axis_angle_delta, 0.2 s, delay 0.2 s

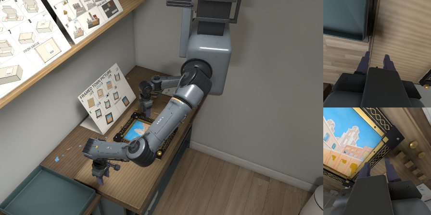R 324 -174 93, -1 1 -100, 57 -82 -1, 46. L 451 365 104, 0 0 -100, -30 -95 0, 42. Base. Camera 62 1143 1370, 9 -73 -68, -99 -14 2

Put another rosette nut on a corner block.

right position: 3.8 -8.1 0.1; rotation: -0.01 0.00 -1.00 17.6
left position: 0.0 0.0 0.0
base: 0.0 0.0 0.0
